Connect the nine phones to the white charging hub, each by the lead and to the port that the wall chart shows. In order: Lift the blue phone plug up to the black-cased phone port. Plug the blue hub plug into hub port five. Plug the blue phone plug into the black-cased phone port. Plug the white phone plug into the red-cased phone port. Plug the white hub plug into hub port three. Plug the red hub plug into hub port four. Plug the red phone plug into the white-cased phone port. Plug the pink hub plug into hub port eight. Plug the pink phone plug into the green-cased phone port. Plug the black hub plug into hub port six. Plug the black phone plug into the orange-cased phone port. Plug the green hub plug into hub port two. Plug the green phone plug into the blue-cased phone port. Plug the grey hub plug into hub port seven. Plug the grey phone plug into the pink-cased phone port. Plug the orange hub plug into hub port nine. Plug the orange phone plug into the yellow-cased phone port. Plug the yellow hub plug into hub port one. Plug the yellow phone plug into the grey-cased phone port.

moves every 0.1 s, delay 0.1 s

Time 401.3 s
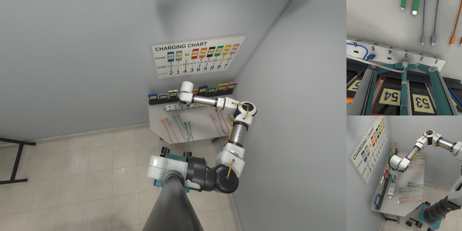C569 R520755378495599514401493514006t500488699i507511699m497502696e600668319

R499501500
hold
R498501500
R499501499
R499501499
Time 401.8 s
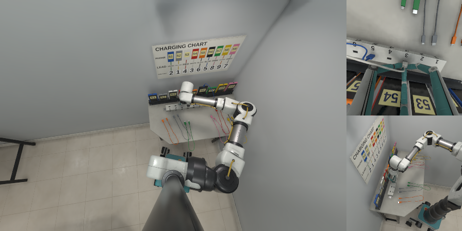C569 R519755378495599514401493514006t500488699i507511699m497502696e600669319

hold
hold
Rt500512496i488486494m506497497
R499499499t500514495i487485493m508496496
Rt500515495i485484492m510495496
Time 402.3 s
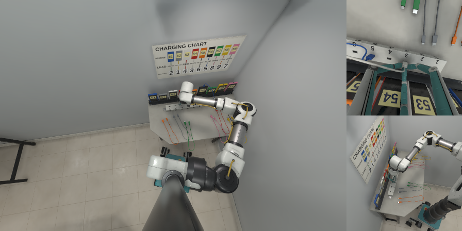C569 R520756378495599514401493514006t500488699i507511699m497502696e600669319

R500499500
hold
R500500500
R499500499500499499500
R499501499500498499500
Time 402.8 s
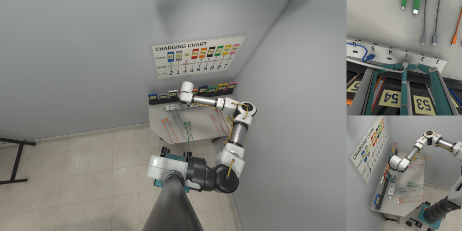C569 R520756378495599513401493514005t500488699i506511699m497501696e600669319

R498501499500500499500
R498501499500502499500
R498501499
R498501499500500499500
hold
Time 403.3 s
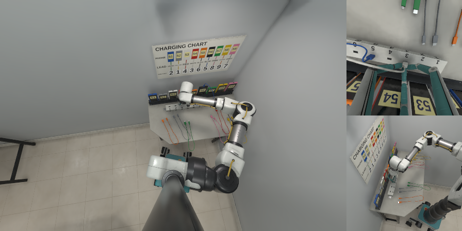C569 R520756378496599513401494515005t500488699i506511698m497501696e599669320

R499501499
hold
hold
R499501499500498499500
R499501500500495499500
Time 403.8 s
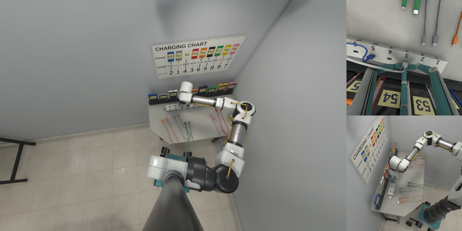C569 R520756378496599513401494514005t500488699i506511698m497501696e599669320

R499501500500494499500
R499501500500496499500
R499501499501501498500
R499501499501505498500
R498502499500503498500
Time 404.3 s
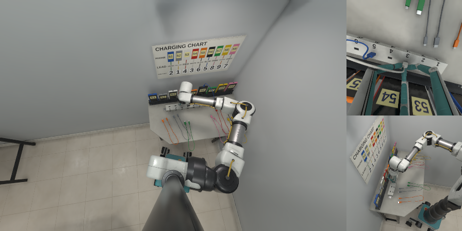C569 R520756378497599514401496509005t500488699i505511698m497501696e598668320

R498502499500498498500
hold
R498502499500499499500
R498502499500501499500
hold
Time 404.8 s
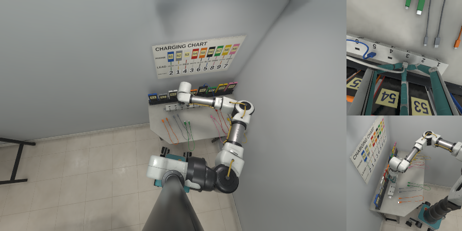C569 R520756378499599514400498509005t500488699i505511698m497501696e597668321

hold
hold
R499503499
R498503500500499500500t500516495i486484493m511495496
R498503499500498500500
R498504499500497500500
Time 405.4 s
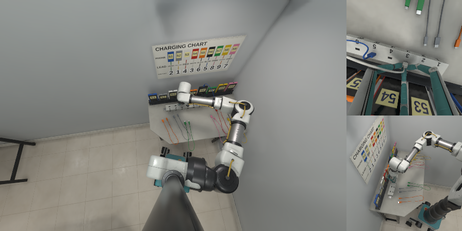C569 R520756379500599514400499509005t500488699i505511698m497501696e597668322

hold
hold
R499504498
hold
R499505499
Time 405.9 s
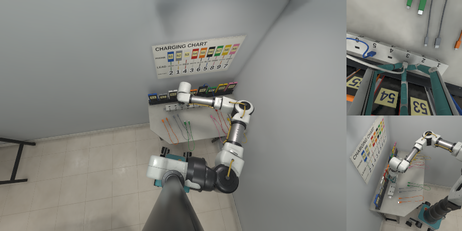C569 R519756379499599514400499507005t500488699i505511698m496501696e597668322

hold
hold
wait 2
R498504498
R497504498
hold
